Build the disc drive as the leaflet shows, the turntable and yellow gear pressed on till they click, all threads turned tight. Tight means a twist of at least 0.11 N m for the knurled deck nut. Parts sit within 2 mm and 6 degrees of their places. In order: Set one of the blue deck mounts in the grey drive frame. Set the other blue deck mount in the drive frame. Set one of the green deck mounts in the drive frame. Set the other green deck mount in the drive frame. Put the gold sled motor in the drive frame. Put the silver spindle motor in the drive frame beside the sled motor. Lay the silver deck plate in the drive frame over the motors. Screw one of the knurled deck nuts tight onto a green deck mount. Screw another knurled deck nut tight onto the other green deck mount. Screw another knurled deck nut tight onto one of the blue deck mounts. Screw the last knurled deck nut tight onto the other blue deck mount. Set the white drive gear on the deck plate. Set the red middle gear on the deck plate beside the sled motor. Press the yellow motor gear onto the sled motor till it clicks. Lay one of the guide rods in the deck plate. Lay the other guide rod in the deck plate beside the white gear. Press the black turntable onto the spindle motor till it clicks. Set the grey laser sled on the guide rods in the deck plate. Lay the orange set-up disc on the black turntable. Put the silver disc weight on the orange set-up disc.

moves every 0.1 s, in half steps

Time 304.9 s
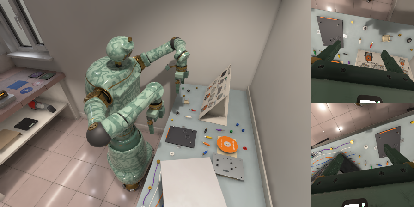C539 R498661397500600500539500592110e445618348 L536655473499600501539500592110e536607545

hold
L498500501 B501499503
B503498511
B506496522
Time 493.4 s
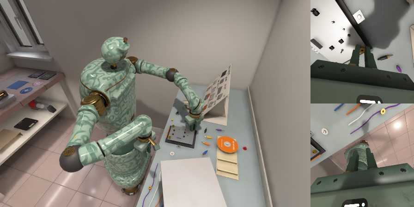C539 R484686371500600500441500419021e422631332 L553709429500600500594500535014e526642495

L499502498500608500500e498512501
L499502498500608500500
L499502498500608500500
L498502501501606502500
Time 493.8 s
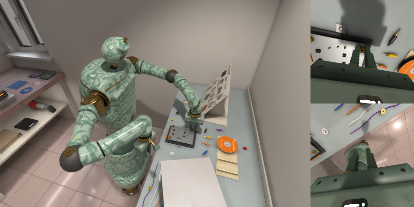C539 R484686371500600500441500419021e422631332 L554709429500600500591500459014e525645495

L498502501500606500500
L498502501500608500500
L498502501501608502500
L498502501501608502500e497508499
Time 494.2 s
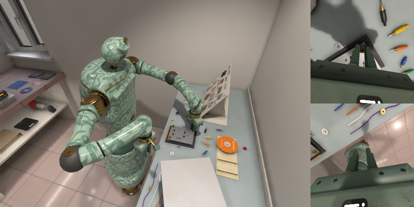C539 R484686371500600500441500419021e422631332 L554709429500600500536500407014e525648495

L498502501500608500500
L498502501500608500500
L498502501501608502492
L498502501501606502500
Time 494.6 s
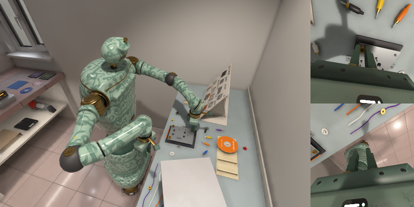C539 R484686371500600500441500419021e422631332 L554709429500600500460500408014e525650495

L498502501501606502500
L499502503500608500500
L497502503500608500500
L499502503501608502500e497506499
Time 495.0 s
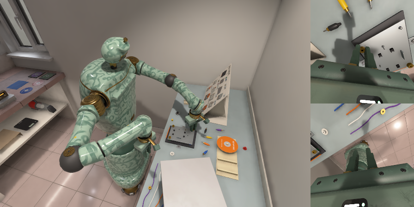C539 R484686371500600500441500419021e422631332 L554709429500600500407500463014e524653495

L499502503501600502500
L499502503500564500500
hold
hold
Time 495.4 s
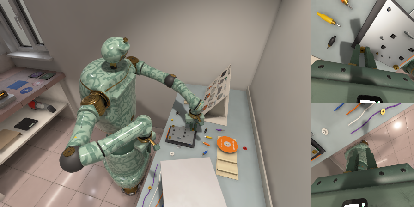C539 R484686371500600500441500419021e422632332 L554709429500600500400500500014e524654495

hold
L498498501
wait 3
L499500503501454502510
L499502503501408502509
L499502503500388500500
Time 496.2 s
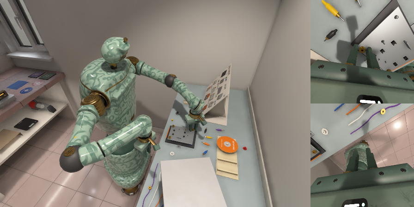C539 R484686371500600500441500419021e422631332 L553709429499600500405499468024e524653495

L499500503500386500500
L499500503500386500500
L500498500500388500500e505484503
L499498498500388500500
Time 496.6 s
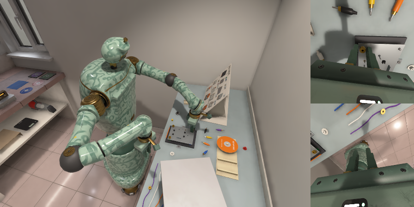C539 R484686371500600500441500419021e422632332 L553710429499600500460499409023e524651496

L500498500500386500500
L498498501500386500500
L498498501500386500500
L499500503500386500500e503484503
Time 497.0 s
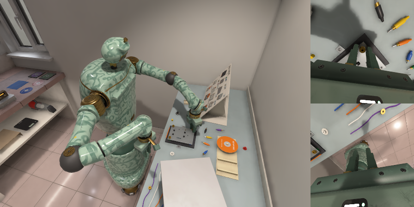C539 R484686371500600500441500419021e422632332 L553710429499600499541500409023e525649496

L501500502498386501500
L501498502500386500500
L498498501500386500500
L499498498500388500500
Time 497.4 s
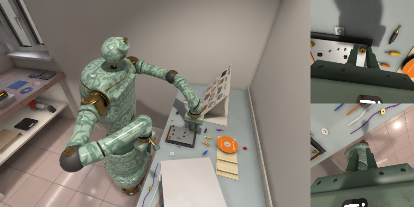C539 R484686371500600500441500419021e422631332 L553710429500600499595500469023e526646496

L500498500498388501500e504480499
L499500503498386501500
L501498502500386500500
L498498501501386502500
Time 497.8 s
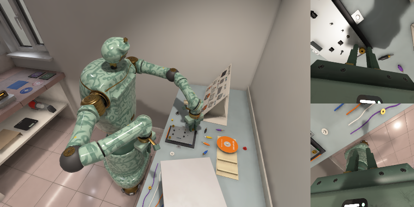C539 R484686371500600500441500419021e422632332 L554710429501600499587500550023e526642496

L498498501500386500500
L498500501500388500500e499478496
L498498501498388501500
L500498500498386501500
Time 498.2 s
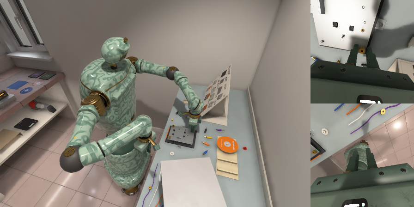C539 R484686371500600500441500419021e422632332 L553710429500600500522500598023e526638495

L500498500500386500500
L498500501500386500500
L498498501498386501500e498478492
L498498501498388501500
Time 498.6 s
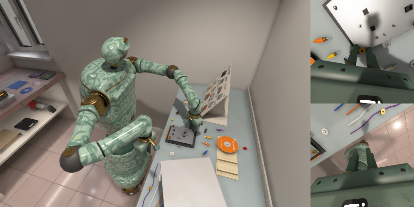C539 R484686371500600500441500419021e422632332 L553710429500600500451500587023e526635493

L501498502500402500486
L498500501500480500500
L496500501500564500500
L497500503500606500500
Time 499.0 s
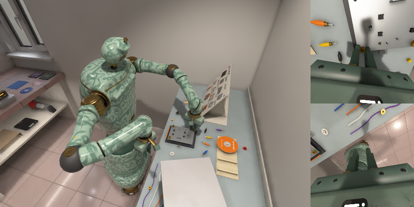C539 R484686371500600500441500419021e422631332 L554710429500600500428500569014e525634493

L497500503500616500500e504516507
L497500503502616499492
L497500503502616499500
L497500503502616499500
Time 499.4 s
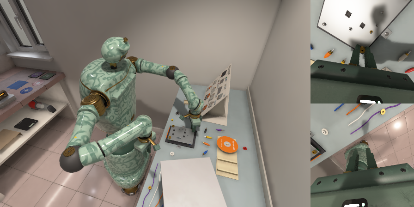C539 R484686371500600500441500419021e422631332 L554710429501600500502500600014e526638494

L497500503502616499500
L497500503502616499500
L497502503502618499500e501516504
L497502503502618499500
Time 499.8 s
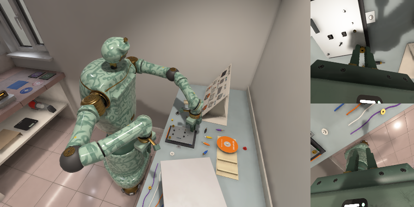C539 R484686371500600500441500419021e422632332 L554710429501600499576500566014e526642496

L497502505502616499500
L497502505502616499500
L497502505502616499500
L497502505502616499500
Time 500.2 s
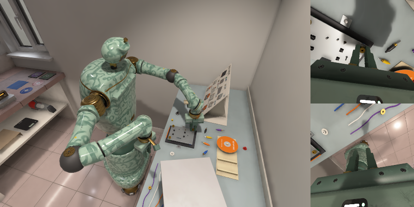C539 R484686371500600500441500419021e422632332 L553710429500600498599500488014e526645497

L497502505502616499500e497512499
L497502505502618499500
L497502505501618497500
L497502505501616497500
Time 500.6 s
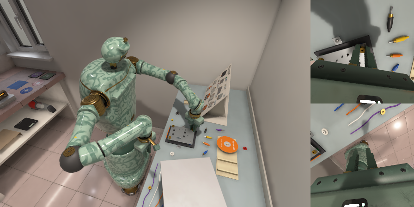C539 R484686371500600500441500419021e422631332 L553710429499600498557499418014e525648496

L497502505502616499500
L497502505502616499500
L497502505502616499500
L497502505500616500500e498508501
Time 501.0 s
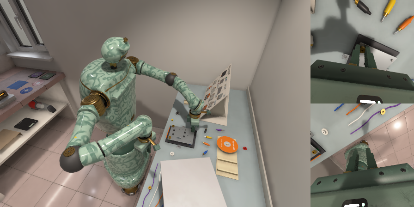C539 R484686371500600500441500419021e422631332 L553710429499600499478499402014e525651496

L497502505500616500500
L497504505502616499500
L497504505502616499500
L497504505500616500500
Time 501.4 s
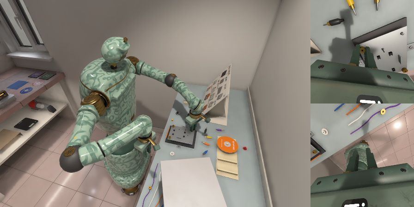C539 R484686371500600500441500419021e422631332 L553710429499600500413499450014e524653495

L497504505500610500500
L497504505500572500500
hold
hold
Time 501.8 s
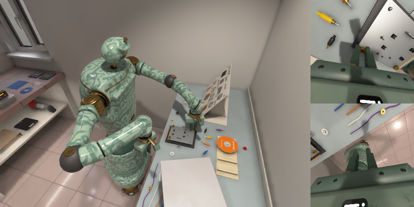C539 R484686371500600500441500419021e422631332 L554710429500600499400500499014e523655495

hold
L498498501500500500500
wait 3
L497500503503456501510
L497502505503410501509
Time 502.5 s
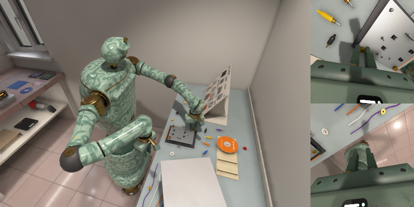C539 R484686371500600500441500419021e422631332 L553710429499600500401499488022e523654495

L497502505500390500500
L501500502500386500500
L500500500500386500500
L499498498500386500500e505484503
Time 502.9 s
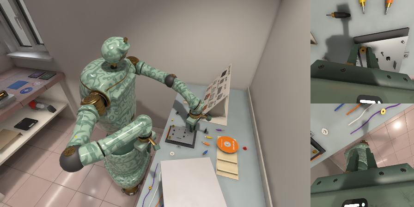C539 R484686371500600500441500419021e422631332 L553710429499600500442499419023e524653495

L498498501500386500500
L501498502500386500500
L500500500500386500500
L500498500500386500500
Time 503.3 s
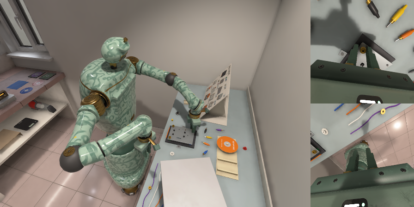C539 R484686371500600500441500419021e422631332 L553710429499600499521500402023e525651496

L498498501500388500500
L498498501498388501500e505482503
L501500502498386501500
L501498502500386500500
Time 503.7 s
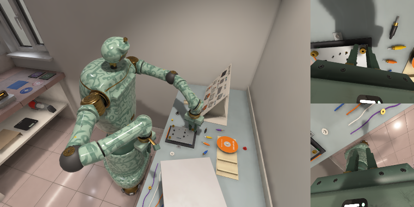C539 R484686371500600500441500419021e422631332 L553710429500600498587499450023e526648497

L498500501501386502500
L497498499500386500500
L500498500500386500500
L500498500500388500500e501480497
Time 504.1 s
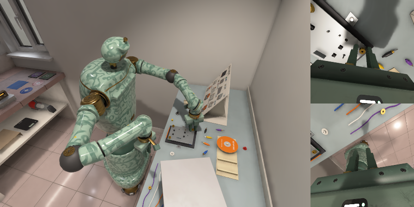C539 R484686371500600500441500419021e422631332 L553710429500600499595500531023e526645496

L500498500498388501500
L500498500498386501500
L499498503499386503500
L498498501500386500500
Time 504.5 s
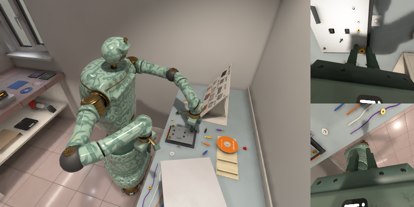C539 R484686371500600500441500419021e422631332 L553710429500600499541501591023e526642496

L498498501500386500500e499478492
L500498500500386500500
L500498500498388501500
L498498501498388501500
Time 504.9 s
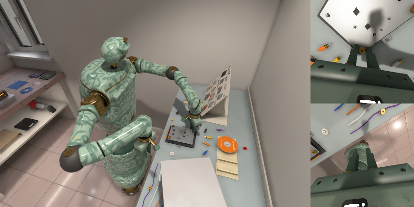C539 R484686371500600500441500419021e422631332 L553710429500600500460500592023e526638494

L498498501499386503500e497480490
L498498501501402502486
L500498500500480500500
L496500501500564500500
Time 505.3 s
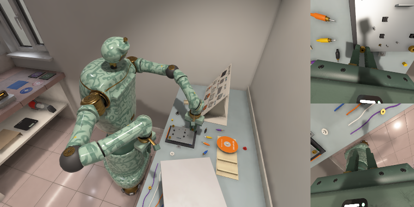C539 R484686371500600500441500419021e422631332 L554710429500600500417499556014e525635493

L496502501500606500500
L496502501500616500494
L496502501500616500500
L496502501500616500500e502514508
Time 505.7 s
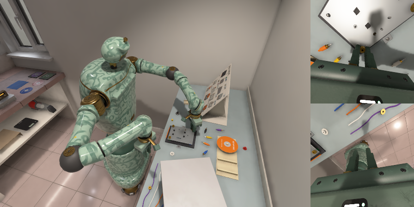C539 R484686371500600500441500419021e422631332 L554710429500600500481500598014e526639494

L497502503500618500500
L495502504500618500500
L495502504501616497500
L495502504502616499500
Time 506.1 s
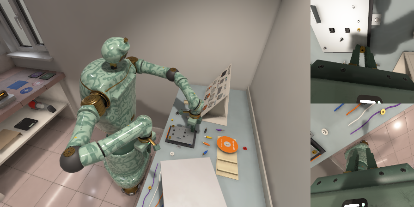C539 R484686371500600500441500419021e422632332 L554710429501600499560500580014e526642496

L495502504502618499500
L495502506502618499500
L497502505502616499500e499512503
L497502505502616499500
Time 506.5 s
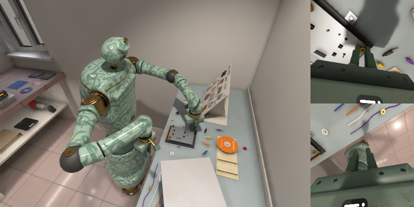C539 R484686371500600500441500419021e422632332 L554710429500600498600500509014e526646496

L497502505502616499500
L497502505502616499500
L498504507502616499500
L498504507502618499500
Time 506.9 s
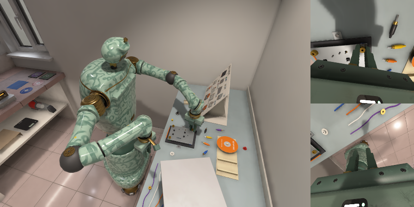C539 R484686371500600500441500419021e422632332 L553710429499600498574499432014e525649496

L498504507501618497500
L499504504501616497500
L499504504502616499500e495508497
L499504504502616499500
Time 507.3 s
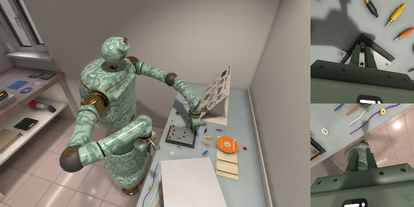C539 R484686371500600500441500419021e422631332 L553710429499600499510499400014e524651496

L499504504502616499500
L499504504500616500500
L499504504500618500500
L499504504500618500500
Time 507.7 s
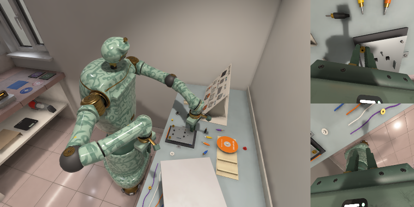C539 R484686371500600500441500419021e422631332 L553710429499600500425499434014e524654495

L499504504500616500500
L499504504500608500500
L497504503500570500500
L497504503500528500500
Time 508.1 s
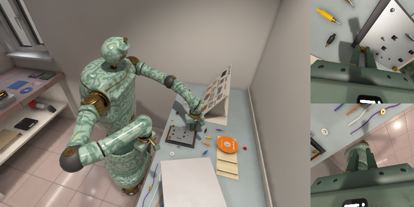C539 R484686371500600500441500419021e422631332 L554710429499600500400499497014e523655495

hold
hold
L498498501500500500500
hold
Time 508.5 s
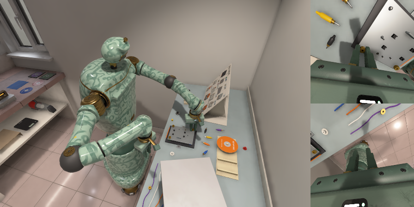C539 R484686371500600500441500419021e422631332 L554710429499600500400499499014e523656495

hold
hold
L498498501500500500500
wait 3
L498498501500494500510
L499502503500458500509
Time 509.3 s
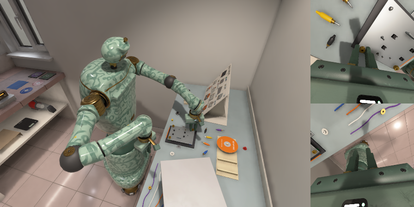C539 R484686371500600500441500419021e422631332 L553710429499600500400499497024e523656495

L499504503500414500500
L499502503500392500500
L499502503500388500500
L499502503501386502500
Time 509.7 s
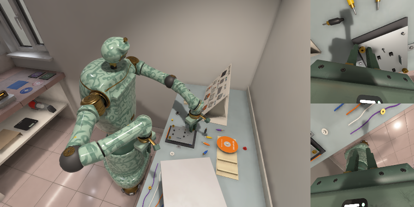C539 R484686371500600500441500419021e422631332 L553710429499600499426499433023e523655495

L499502503501386502500e504486501
L498502501501386502500
L499502503500386500500
L498500501500386500500
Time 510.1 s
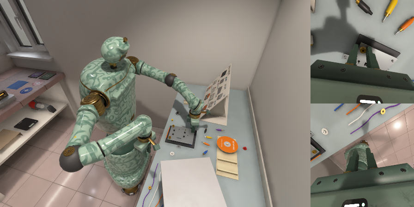C539 R484686371500600500441500419021e422631332 L553710429499600499500499400023e524652496

L498500501501386502500
L497500499501386502500
L497500499500386500500
L497500499500386500500e505484503
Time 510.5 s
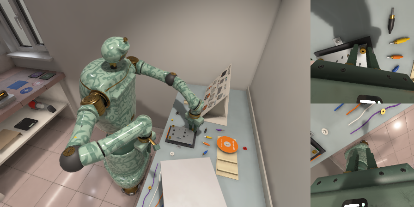C539 R484686371500600500441500419021e422631332 L553710429499600499574500433023e525651496

L500500500500386500500
L500500500500386500500
L497500497498386501500
L497500499498386501500
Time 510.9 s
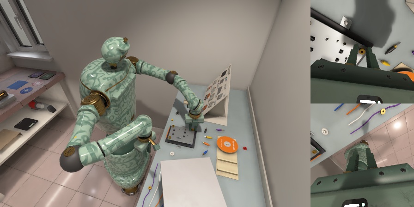C539 R484686371500600500441500419021e422632332 L553710429500600499600500510023e526648497

L500500500500386500500
L499500498500386500500e501480496
L499500498500386500500
L500500500500386500500
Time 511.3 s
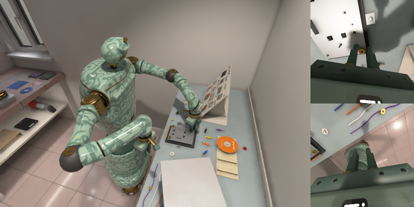C539 R484686371500600500441500419021e422631332 L553710429500600500559500580023e526644496

L502500499500386500500
L502500499500386500500
L502500499500386500500e498480494
L500500500500386500500
